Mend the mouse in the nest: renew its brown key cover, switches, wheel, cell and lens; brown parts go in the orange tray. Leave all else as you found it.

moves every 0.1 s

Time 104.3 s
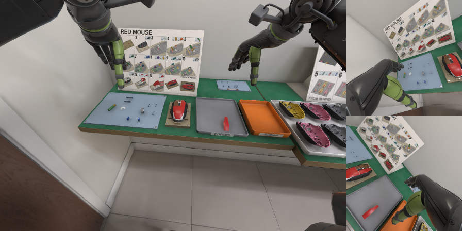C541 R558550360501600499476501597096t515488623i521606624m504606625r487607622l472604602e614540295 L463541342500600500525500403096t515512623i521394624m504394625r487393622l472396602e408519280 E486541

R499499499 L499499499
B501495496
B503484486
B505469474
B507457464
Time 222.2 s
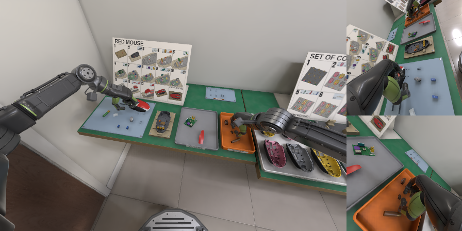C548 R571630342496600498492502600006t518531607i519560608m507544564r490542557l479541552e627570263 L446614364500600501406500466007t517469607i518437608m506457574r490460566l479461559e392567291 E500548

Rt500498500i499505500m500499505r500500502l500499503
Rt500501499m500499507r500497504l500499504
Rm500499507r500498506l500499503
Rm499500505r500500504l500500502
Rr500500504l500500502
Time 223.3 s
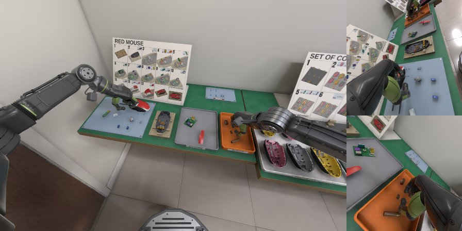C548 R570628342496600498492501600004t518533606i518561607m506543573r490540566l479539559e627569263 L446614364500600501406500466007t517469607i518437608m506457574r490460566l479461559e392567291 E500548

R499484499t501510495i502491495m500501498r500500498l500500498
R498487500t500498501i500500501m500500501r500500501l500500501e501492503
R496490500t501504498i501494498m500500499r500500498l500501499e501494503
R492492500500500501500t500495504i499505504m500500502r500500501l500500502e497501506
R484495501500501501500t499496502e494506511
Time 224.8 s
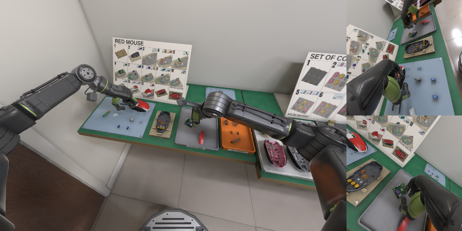C548 R520621348485599493506508599002t517534606i518560608m506544574r490540566l478539559e597580296 L446614364500600501406500466007t517469607i518437608m506457574r490460566l479461559e392567291 E500548

R450499505498505504500e456507522
R450499505498505503500e454505519
R452500505498504503500e455504515
R456501505499504503500e458504511
R467506503499503503500e468505506
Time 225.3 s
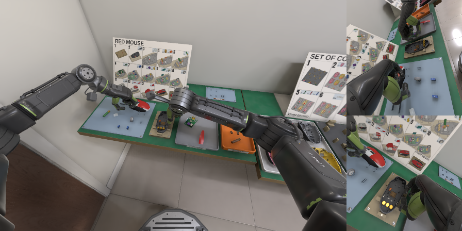C548 R494622351478597490514513598002t517534606i518560608m506544574r490540566l478539559e573583305 L446615364500600501406501466007t517469607i518437608m506457574r490460566l479461559e392567290 E500548

R482513501e483507501
R495513500
hold
R501500499
hold
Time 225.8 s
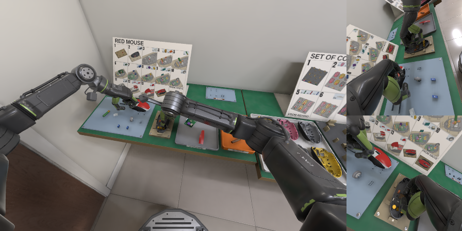C548 R489626352477597490515514598002t517534606i518560608m506544574r490540566l478539559e569585305 L446614364500600501406501466007t517469607i518437608m506457574r490460566l479461559e392567290 E500548

hold
hold
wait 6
R502499499
hold
R502499499
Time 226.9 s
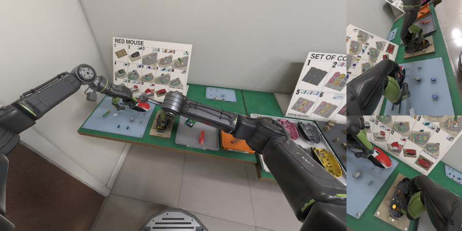C548 R489626352477597490515513598002t517534606i518560608m506544574r490540566l478539559e569585305 L446614364500600501406501466007t517469607i518437608m506457574r490460566l479461559e392567290 E500548

hold
hold
R501503500500501500500
R500506500
R500507500
R500505499
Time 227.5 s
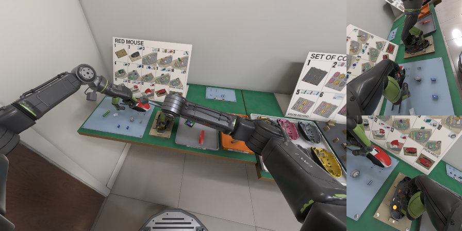C548 R489629352477597490516513598002t517534606i519559608m506544574r490540566l478539559e569586305 L446614364500600501406501466007t517469607i518437608m506457574r490460566l479461559e392567290 E500548

R501503499
hold
Ri499501500
hold
Rt500505500i500496500
hold
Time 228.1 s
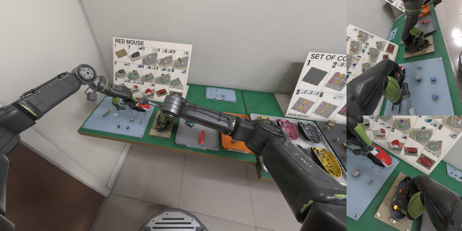C548 R489629352477597491515513598001t517535607i518558608m506544574r490540566l478539559e569586305 L446614364500600501406501466007t517469607i518437608m506457574r490460566l479461559e393567291 E500548

hold
Rt500501499i500499499
Rt501503497i501497498m500500497r500500498l501500498
Rr500500497
Rt501504498m500500497l501500497
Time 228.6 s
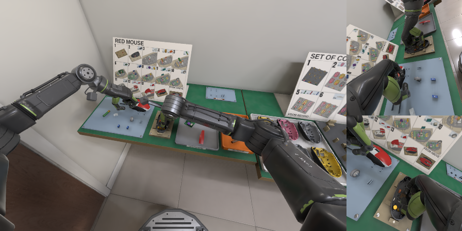C548 R489629352477597490515513598001t518535607i519557608m506544572r490540563l479539558e569586305 L446614364500600501406501466007t517469607i518437608m506457574r490460566l479461559e393567291 E500548

Rm500500497r500500497
Rt500504498m500500497r500500497l500500498
hold
Rm500500497r499501498l500501498
R501498499
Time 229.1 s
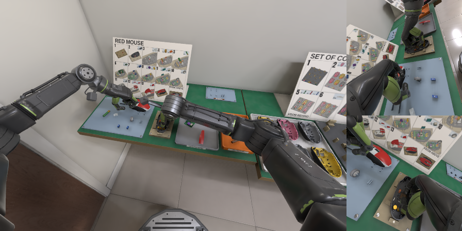C548 R489629352477597490516513598001t518535607i519557608m506544567r490541560l479540555e569586305 L446614364500600501406501466007t517469607i518437608m506457574r490460566l479461559e393567291 E500548

R501495499
R501489499
R501484499r500501499
R502485498t500503498i500498499m500500501r500501500
R503488498
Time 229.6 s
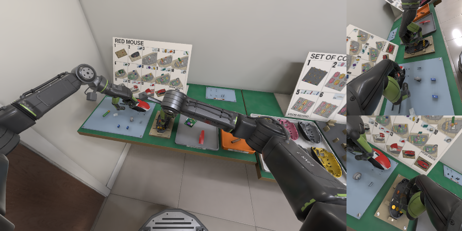C548 R489624352477597490516514598001t517535606i519558608m506544567r490542559l479541554e569584306 L446614364500600501406501466007t517469607i518437608m506457574r490460566l479461559e392567290 E500548

R504492499r500500501
R507494499l500500501
R517496496500498500500
R528497494500497500500e528497494
R540498492500496500500e539497489
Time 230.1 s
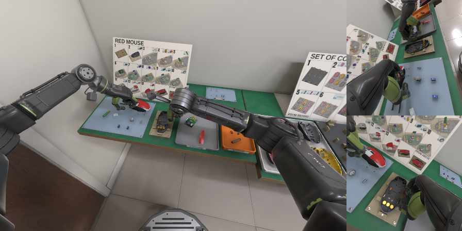C548 R498622350477597490513513598001t517535606i519558608m506544567r490541560l478541555e576583304 L446614364500600501406501466007t517469607i518437608m506457574r490460566l479461559e393567290 E500548

R548498491500495500500e546497484
R551499490500494500500e548497479
R551498490500494500500e547494476
R551498490500495500500e545492473
R551499491500495500500e543490471
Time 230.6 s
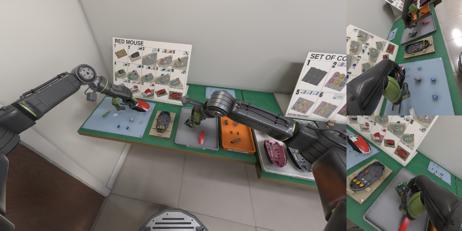C548 R525621346478597488503513599001t517535606i519558608m506544567r490541560l478541555e601581293 L446615364500600501406501466007t517469607i518437608m506457574r490460566l479461559e392567290 E500548

R551499491499495500500
R551499490499494500500
R550499490500494500500
R549499491500495500500
R543499491500496500500
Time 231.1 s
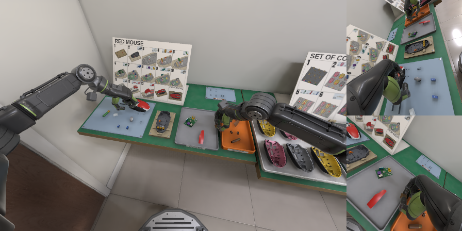C548 R551621341479597485493514599001t517535606i519558608m506544567r490541560l478541555e620574275 L446614364500600501406501466007t517469607i518437608m506457574r490460566l479461559e392567291 E500548

R535499493500496500500
R524501495
R515505497
R509515498499499500500
R506524498
